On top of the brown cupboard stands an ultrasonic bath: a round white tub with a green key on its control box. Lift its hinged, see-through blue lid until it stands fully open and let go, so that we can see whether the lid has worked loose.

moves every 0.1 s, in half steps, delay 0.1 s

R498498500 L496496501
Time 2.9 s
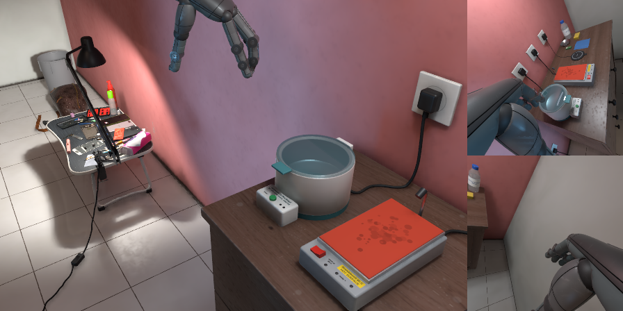C532 R511553173500600500598500479114t518487647i525624648m505625649r485625645l467623622e411539175 L487567429500600500402500521114t518513647i525376648m505376649r485375645l467377622e416471496

Lt508496502i500496499m500499500
Lt544469501i502482492m500489498r500496499l500499500
Lt568433484i504466480m500473495r498486495l497495497
Lt559403460i506460471m500459486r496465483l492488492
Lt513397444i505472476m500457476r495465480l488481484
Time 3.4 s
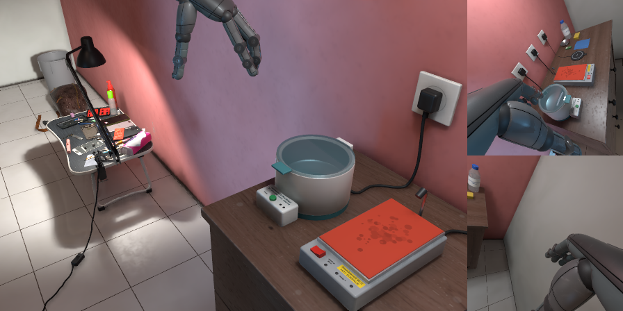C532 R511553173500600500598500479114t518487647i525624648m505625649r485625645l467623622e411539175 L487567429500600500402500521106t562484647i527359641m505363648r485369643l466377622e416471496

Lt479426456m501476484r496472479l489480481
Li501494493m501488489r498486487l494489488
L496498503t486489495i501496495m500494493r499492492l497495494
Lt494497499i500496495
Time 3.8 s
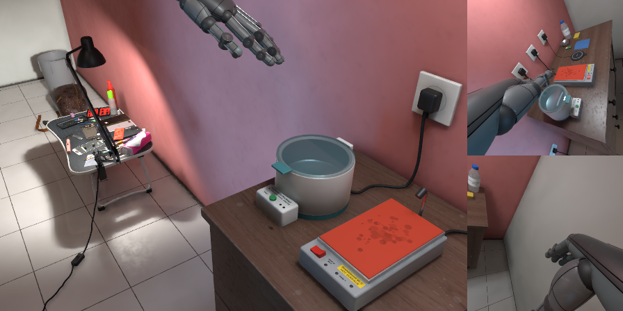C532 R511553173500600500598500479114t518487647i525624648m505625649r485625645l467623622e411539175 L487567429500600500402500521034t572380591i531334622m505323627r480331619l453355603e416471496

L494508501498500498500m500497497
L492524499493502495500t498499499l500500499
L487544496491502491500i501496495l500499499
L485556494488502488500l500500499
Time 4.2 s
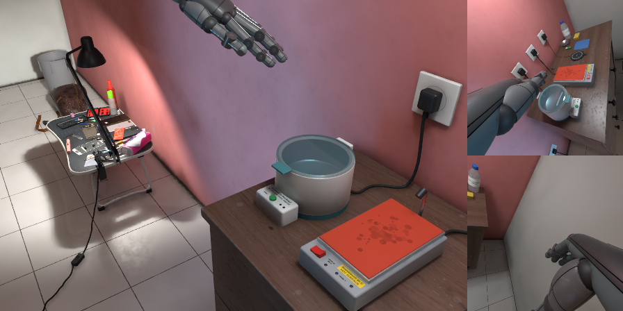C532 R511553173500600500598500479114t518487647i525624648m505625649r485625645l467623622e411539175 L487569429500600499402501521033t566377589i531334621m505318621r479327616l452354602e413476496

L484564490488500488500
L484566486488498488500
L485568480492496487500
L484568474494492487500
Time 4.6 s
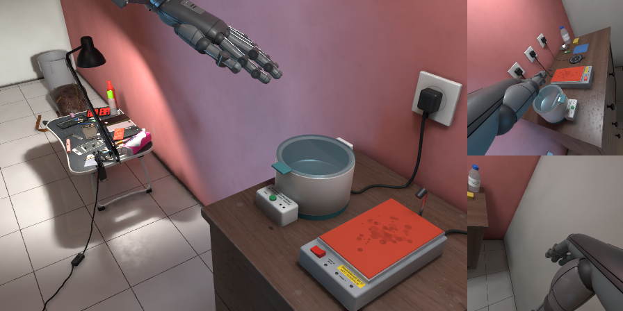C532 R511552173500600500598500479114t518487647i525624648m505625649r485625645l467623622e411539175 L485578427507599493403508521033t566377589i532334621m505318621r479327616l452354601e399502497

L484566470496490488500
L481566468497488490500
L481564464499486492500
L480564460501484492500
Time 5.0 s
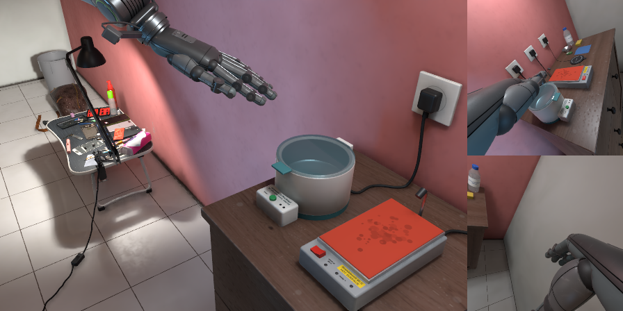C532 R511553173500600500598500479114t518487647i525624648m505625649r485625645l467623622e411539175 L483589423514599490403515516033t566377589i532334621m505318621r479327616l452354601e384531488

L480564456501484494500
L479564455503482493500
L479564455503480495500
L479562453506478497500
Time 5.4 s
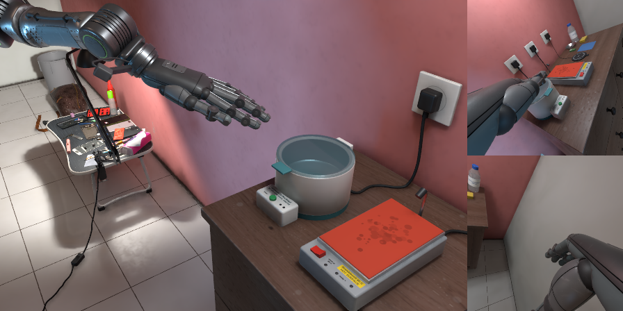C532 R511553173500600500598500479114t518487647i525624648m505625649r485625645l467623622e411539175 L480600416518598492402519508033t566377589i532334621m505318621r479327616l452354601e371556468

L479562451506478497500
L480560446506478499500
L478562447506476499500
L480562444506476501500
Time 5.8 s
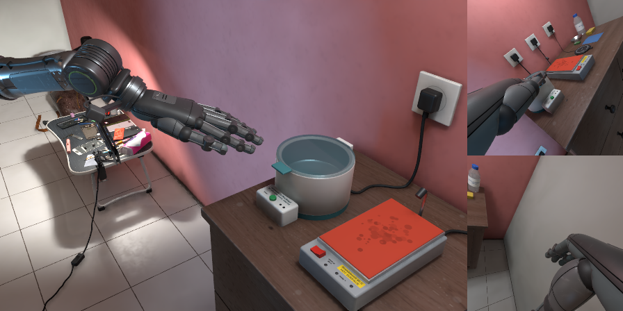C532 R511553173500600500598500479114t518487647i525624648m505625649r485625645l467623622e411539175 L477610409521598497402521496033t566377589i532334621m505318621r479327616l452354601e361574440

L480562444506474501500
L480560444508476503500
L481552454507478503500
L487538464507484503500
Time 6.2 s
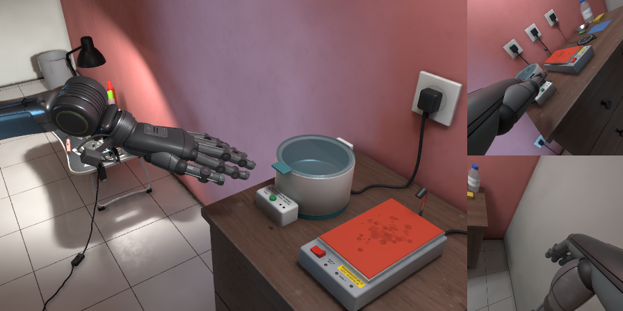C532 R511553173500600500598500479114t518487647i525624648m505625649r485625645l467623622e411539175 L475620400520598504404520483033t566377589i532334621m505318621r479327616l452354601e354583408

L491524479504490501500
hold
L498504498500498500500
hold
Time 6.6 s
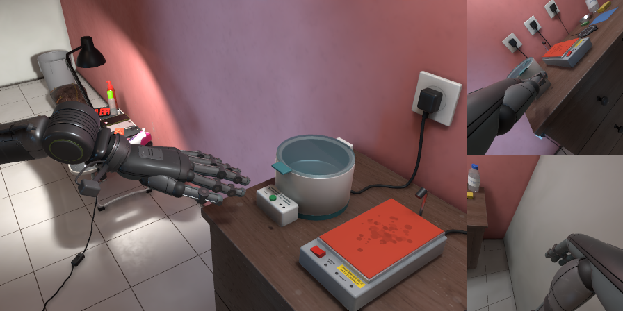C532 R511553172500600500598500479114t518487647i525624648m505625649r485625645l467623622e411539175 L473625395519598508405520477033t566377589i532334621m505318621r479327616l452354601e353583392

hold
hold
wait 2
L497498505
hold
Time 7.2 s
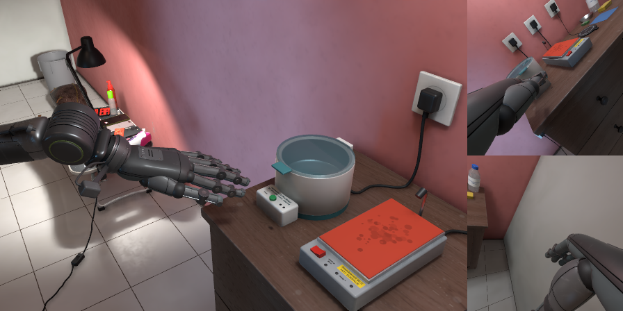C532 R511553173500600500598500479114t518487647i525624648m505625649r485625645l467623622e411539175 L473626395518598508405520477033t566377589i532334621m505318621r479327616l452354601e353583391

hold
hold
hold
L517504504
L535508505
